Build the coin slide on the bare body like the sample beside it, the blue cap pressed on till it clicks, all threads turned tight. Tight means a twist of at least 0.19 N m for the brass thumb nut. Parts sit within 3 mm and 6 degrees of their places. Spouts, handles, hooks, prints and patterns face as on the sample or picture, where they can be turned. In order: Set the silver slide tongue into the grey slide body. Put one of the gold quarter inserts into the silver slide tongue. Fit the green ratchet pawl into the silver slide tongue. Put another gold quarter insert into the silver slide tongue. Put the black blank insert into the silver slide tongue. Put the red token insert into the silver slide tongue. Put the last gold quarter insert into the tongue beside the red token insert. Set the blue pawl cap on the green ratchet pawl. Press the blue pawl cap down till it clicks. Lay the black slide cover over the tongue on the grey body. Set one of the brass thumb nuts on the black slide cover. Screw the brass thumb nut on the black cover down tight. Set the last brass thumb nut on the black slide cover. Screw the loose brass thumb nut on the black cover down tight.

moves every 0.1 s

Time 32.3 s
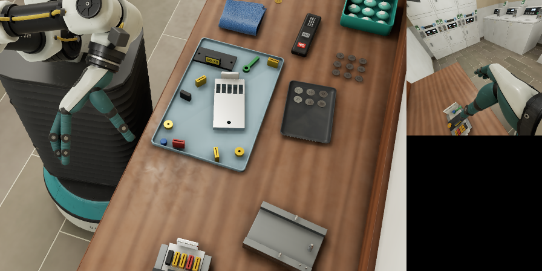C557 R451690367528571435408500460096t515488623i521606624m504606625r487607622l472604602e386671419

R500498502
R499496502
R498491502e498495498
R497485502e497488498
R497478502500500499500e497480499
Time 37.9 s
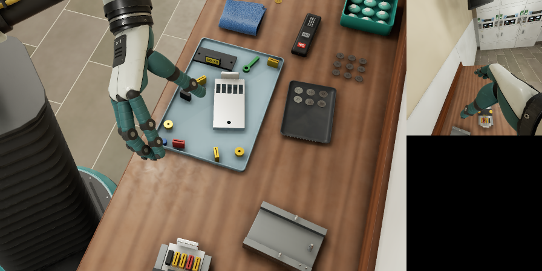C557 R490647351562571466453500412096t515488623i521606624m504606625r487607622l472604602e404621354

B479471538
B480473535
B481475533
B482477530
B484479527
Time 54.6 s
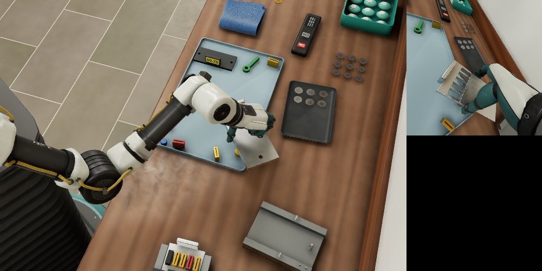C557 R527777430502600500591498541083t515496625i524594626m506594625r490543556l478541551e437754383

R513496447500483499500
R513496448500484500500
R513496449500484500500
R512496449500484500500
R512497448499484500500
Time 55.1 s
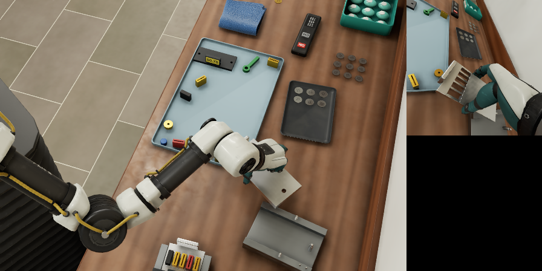C557 R535777403503600500575498566083t515496625i524594626m506594625r490543556l478541551e445743353

R512496447500483500500
R512496449500483499500
R512496448500484499500
R512497450500485500500
R510501459500487500500
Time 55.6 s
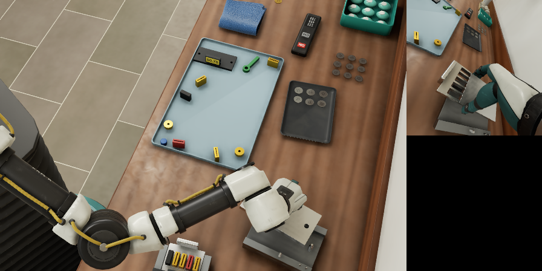C557 R542777376503600501553498585083t515496625i524594626m506594625r490543556l478541551e451728341

R506505471500489499500
R501505486
hold
R497496500499500500500
hold
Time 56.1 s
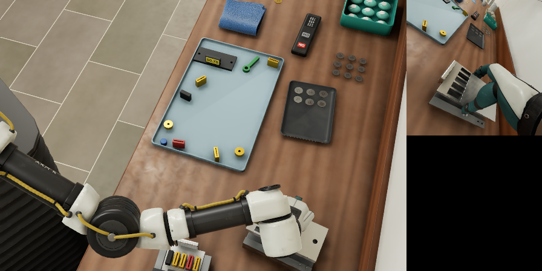C557 R545780368503600501544498590083t515496625i524594626m506594625r490543556l478541551e455725346

hold
R496498500499500499500
R494501500499500498500
R494501500499500498500
hold
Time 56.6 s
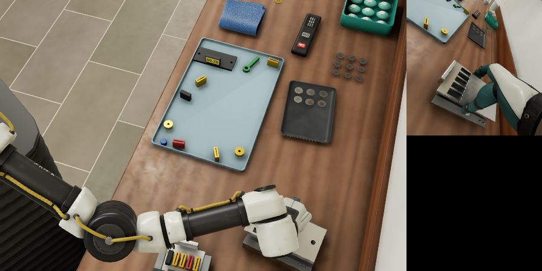C557 R544781368505600500544498590083t515496625i524594626m506594625r490543556l478541551e453726343

Rt500527502i499483501
hold
hold
hold
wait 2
R497496501
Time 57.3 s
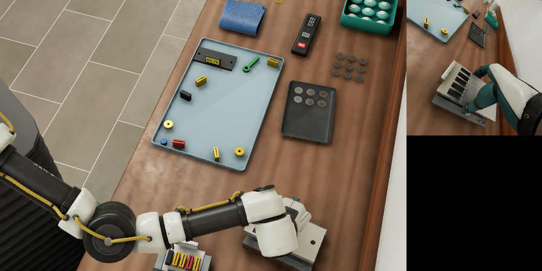C557 R544781368505600500544498590083t515496625i524594626m507594625r490543556l478541551e453726343

hold
R497496500
hold
hold
hold
R499496500501501499500
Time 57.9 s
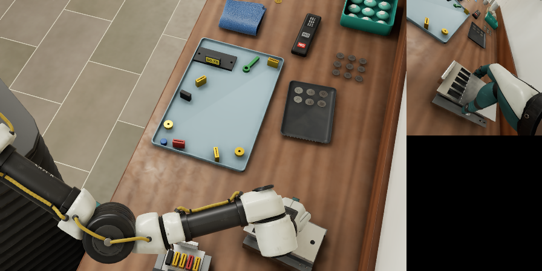C557 R544781368505600500544498590083t515496625i524594626m507594625r490543556l478541551e453726343

hold
hold
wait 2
R498497501
R498498501
R498500501
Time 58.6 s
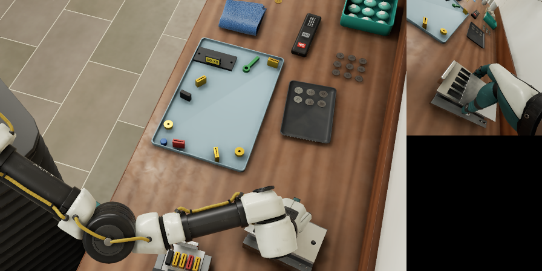C557 R544782368505600501545497589083t515496625i524594626m507594625r490543556l478541551e453726343

R498501501499500500500
R497502501
R497502500
R497503499500500500500
R498502500
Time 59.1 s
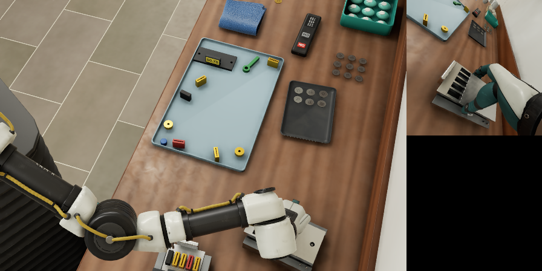C557 R544785368505600500545498589083t515496625i524594626m507594625r490543556l478541551e453727345

R498502501
R498502501
R497502500
hold
R497496500
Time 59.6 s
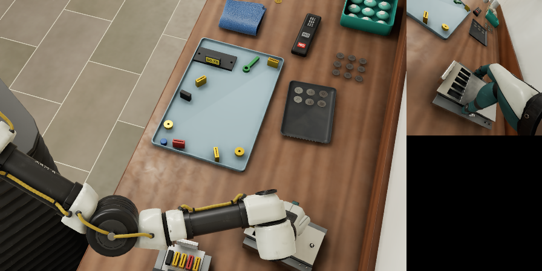C557 R544787368505600500545498589083t515496625i524594626m507594625r490543556l478541551e454728347

hold
hold
hold
hold
hold
R498497500t500515502i499491501m500491500
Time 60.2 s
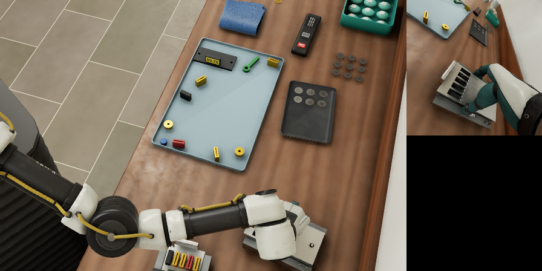C557 R544787368505600500545498589083t515496625i524594626m507594625r490543556l478541551e454728347

Rt500501500i500499500m500499500
Rt500498500i500502500m500502500
Rt500497499i500504500m500504500
hold
Rt500499500i500505500m500506500r500499502l500499502
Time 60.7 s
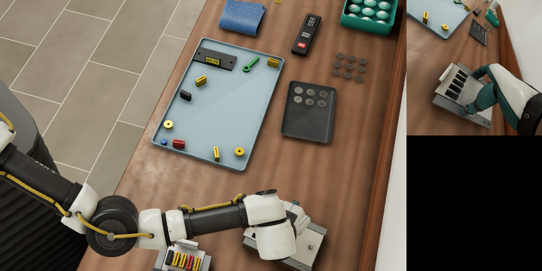C557 R544786368505600500545498589091t515492624i524598626m507598626r490543556l478541551e454727347

Rr500498506l500499503
Rt501500500r500499505l501497504
Rt500499500i500501500r500499503l501499505
Rr500500502
Rt500499500r500500502
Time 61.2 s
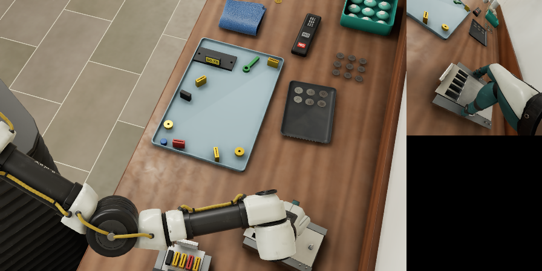C557 R544786368505600500545498589095t515491624i524601626m507602626r490541562l479539558e454727347

Rr500500502l500500502
R497493500r500500502
R497484500r500500502
R498481500r500500502
R498488501
R498495501r500499501
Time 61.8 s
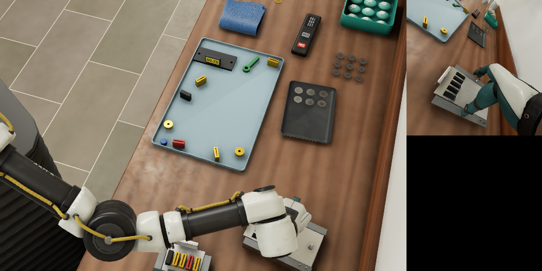C557 R544782368505600500545498589095t515491624i524601626m507602626r490541565l478539559e453726344

hold
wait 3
Ri499501499m499496500
Rt500499500i496503499m498475495
Rt500497499i493504498m498451476
Rt500497499i493505498m500452458
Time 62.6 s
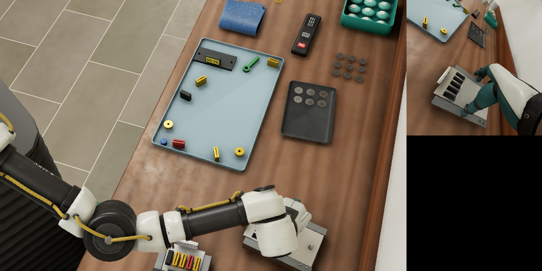C557 R544782368505600500545498589083t515490624i520602625m504574619r490540566l478539559e453726344

Rm502470457
Ri498503499
Rt500499500
Rm500499496
R497496501
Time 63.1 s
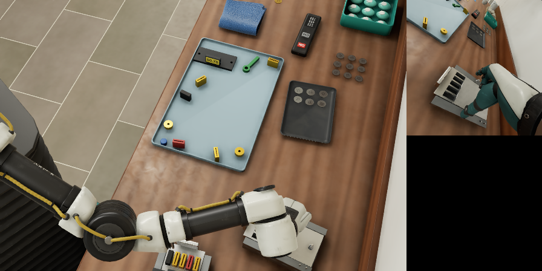C557 R544782368505600500545498589072t515488623i515605624m506544576r490540566l478539559e453726344

R494489510499497498500
R489480522498494496500t500504501i500496501
R482482537498491494500t500512501i500488501
R477489548497488493500t500513501i500488501
R475496554497486493500t500513500i500487500
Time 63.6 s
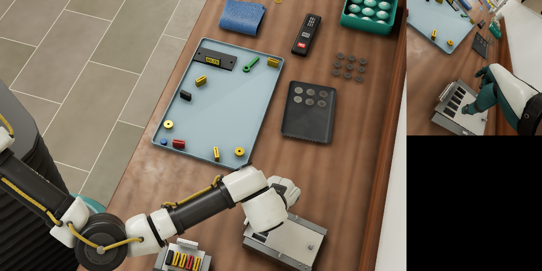C557 R538776381513599498534498594056t515498624i515594625m506544574r490540566l478539559e449729339

R476498555498486492500t500512500i500487500
R476500554498486492500t500513500i500487500
R476499553498486491500t500514500i500488500
R476498554499486491500t500511500i500488500
R476498553500486491500t500509500i500488500
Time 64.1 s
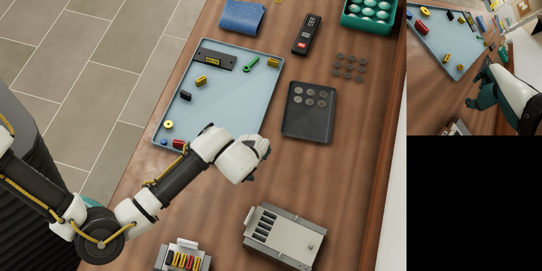C557 R527776409528596499509498600027t515517624i515575625m506543574r490540566l478539559e444741348

R476499554500486492500t500508500i500495500
R476499554500486491500t500504500i499496500
R476499553500486491500t500504499i500493499
R476499552501486491500t500502500i500498500
R476499552501486492500t501508498i501492498m500500499
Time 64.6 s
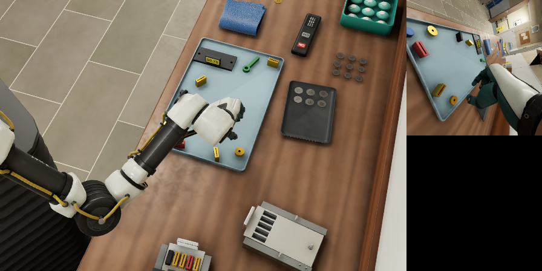C557 R515776437542590508483499599014t515525624i515565625m506543574r490540566l478539559e437754369

R476499552502487492500t500501500i500502500m501500500
R476499553502486491500t500505499i500494499m500500499r500500499
R477499552502486491500t499498501i499504501m500500501r500500501
R476500553503486492500
R476502552504486492500t500497501r500500501
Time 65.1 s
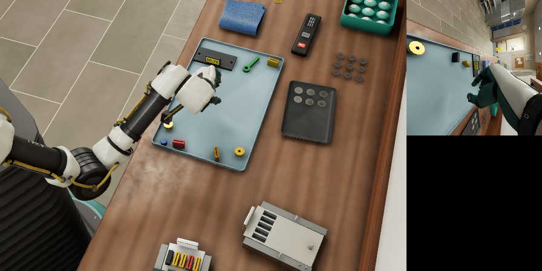C557 R504776464551583523460499592011t515528624i515565625m506543574r490540566l478539559e428759393

R477506551504486492500
R478511549504487492500
R482519539503490494500
R487525525502493496500
R493518512
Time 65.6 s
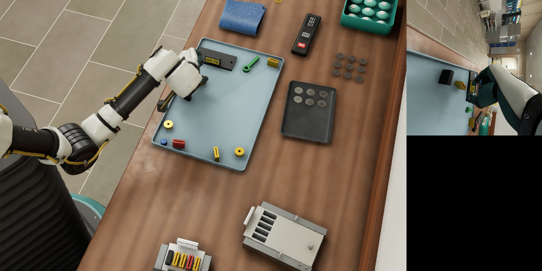C557 R495784486554575538442500582013t515527624i515566625m506543575r490540566l478539559e420758407

R497507504501499499500
hold
hold
hold
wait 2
R500499500
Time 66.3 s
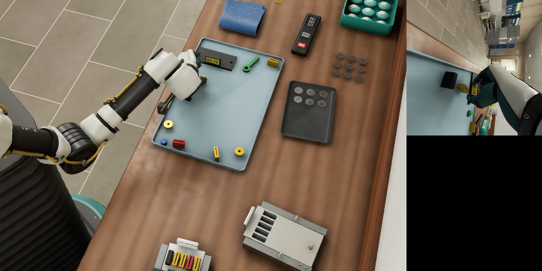C557 R494786488554574539442500581013t515527624i515566625m506543575r490540566l478539559e419758408

hold
hold
hold
R500503500
R500508500t500506500i500495500
R500511500
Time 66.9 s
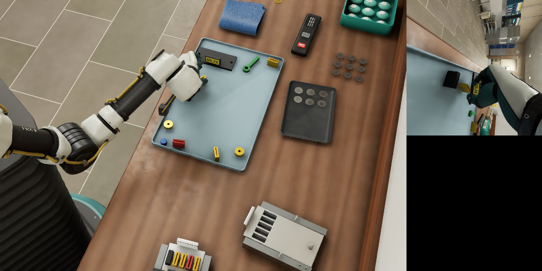C557 R495788488554574539442500581012t515528624i515566625m506543574r490540566l478539559e419758407

R499510500t500506500i500495500
Rt500505500i501495500
Rt500504500i501495500
Rt500504500i501495500
R499499500t500501500i500499500
